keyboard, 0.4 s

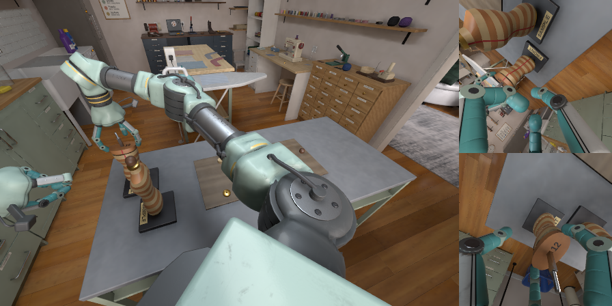R -385 381 482, -1 100 3, 31 3 -95, 92, tips 0 -51 147, 50 26 147, -49 26 147. L -419 354 255, 10 77 63, -12 64 -76, 9, tips 0 0 147, 17 -9 108, -16 -10 108. Base. Head -59 42. Camera 597, 0 67 74, 100 0 0

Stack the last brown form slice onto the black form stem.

R> f3 x15 thumb 0 -3 0 index 3 2 0 middle -3 1 0
